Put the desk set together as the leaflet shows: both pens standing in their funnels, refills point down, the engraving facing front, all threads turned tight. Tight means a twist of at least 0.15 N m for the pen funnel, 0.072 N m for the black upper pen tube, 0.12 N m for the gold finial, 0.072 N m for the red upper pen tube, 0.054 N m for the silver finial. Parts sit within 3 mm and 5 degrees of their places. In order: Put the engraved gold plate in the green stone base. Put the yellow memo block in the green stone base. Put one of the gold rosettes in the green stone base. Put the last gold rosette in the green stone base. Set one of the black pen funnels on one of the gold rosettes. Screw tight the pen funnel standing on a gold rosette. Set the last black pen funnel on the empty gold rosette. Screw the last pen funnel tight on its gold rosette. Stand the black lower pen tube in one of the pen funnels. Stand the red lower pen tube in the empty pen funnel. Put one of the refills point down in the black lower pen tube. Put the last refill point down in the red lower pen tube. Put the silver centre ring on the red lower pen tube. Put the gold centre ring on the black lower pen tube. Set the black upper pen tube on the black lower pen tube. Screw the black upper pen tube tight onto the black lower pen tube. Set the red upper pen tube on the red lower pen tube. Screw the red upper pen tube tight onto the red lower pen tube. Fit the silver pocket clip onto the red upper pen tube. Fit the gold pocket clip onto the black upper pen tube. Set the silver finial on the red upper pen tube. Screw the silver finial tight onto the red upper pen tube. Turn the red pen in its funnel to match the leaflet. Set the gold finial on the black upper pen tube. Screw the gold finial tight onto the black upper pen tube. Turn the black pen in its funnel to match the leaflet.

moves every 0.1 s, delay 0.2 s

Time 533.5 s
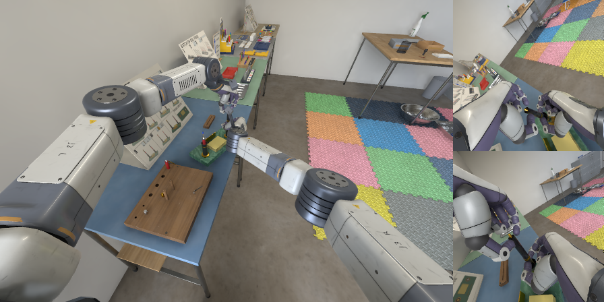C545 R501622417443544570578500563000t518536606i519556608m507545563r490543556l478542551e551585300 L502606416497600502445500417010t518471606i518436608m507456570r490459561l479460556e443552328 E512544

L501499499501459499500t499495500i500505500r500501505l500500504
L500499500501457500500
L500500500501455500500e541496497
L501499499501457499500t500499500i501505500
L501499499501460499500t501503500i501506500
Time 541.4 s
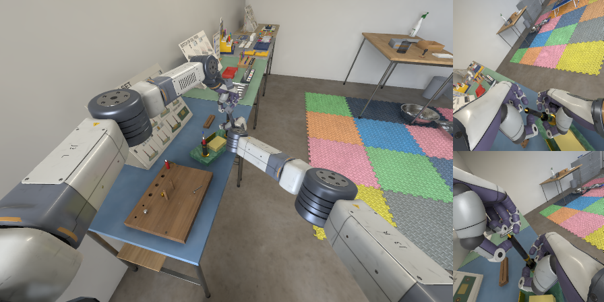C545 R501621418443544570578501563016t517525607i517569608m507544573r490541564l478540558e551585300 L502604416497600502428499431012t518472607i517434608m506456574r490460566l479460559e447556328 E512544

Rt500503499i500497500r500500502l501499502
Rt500505499i500495500
Rt500505500
Ri500495500
Ri500495500
Rt500501500i500495500
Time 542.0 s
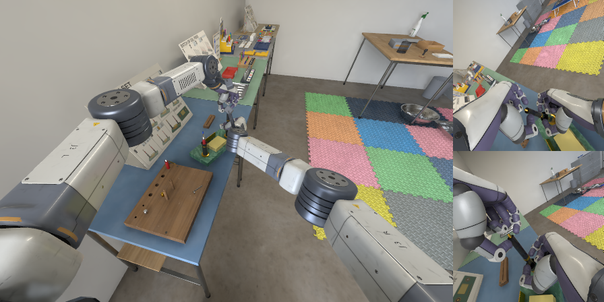C545 R501621418443544570578501563009t517530606i518564608m507544574r490541566l479539560e551585300 L502604416497600502428499431012t518472607i517434608m506456574r490460566l479460559e447556328 E512544

Rt500502500i500495500
Rt500503500i500495500
Rt500504500i500495500
Ri501495500
Rt501501498i501498498
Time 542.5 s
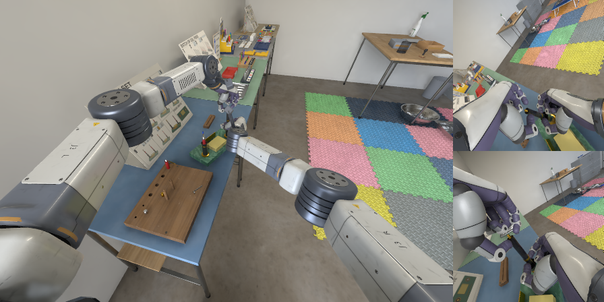C545 R501621418443544570578501563003t517533607i518557608m507544574r490541566l479539560e551585300 L502604416497600502428499431012t518472607i517434608m506456574r490460566l479460559e447556328 E512544

Rt501505496i501495496m500500498r500500497l500500498
Rt501509495i501492494m500500497
Rm500500497l501500497
Rt501508497i502491496m500500497r500500497l501501497
Rm500500497
